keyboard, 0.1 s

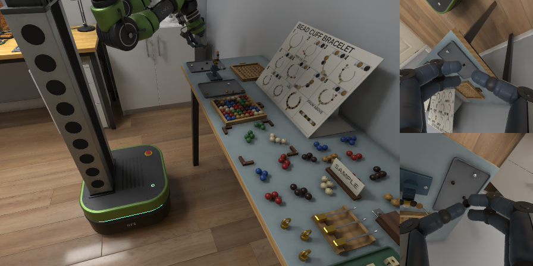R -15 375 1108, 0 90 43, -75 -28 60, 3, tips 0 -10 129, 12 11 131, -12 8 130. L -73 346 1361, 13 87 -48, 52 35 77, 13, tips 0 15 130, 12 -15 131, -12 -14 131. Base. Camera 1308, 0 63 77, 100 0 0

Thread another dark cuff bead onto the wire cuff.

R> d10 r13 s4 i3 q2 x2 L> x1
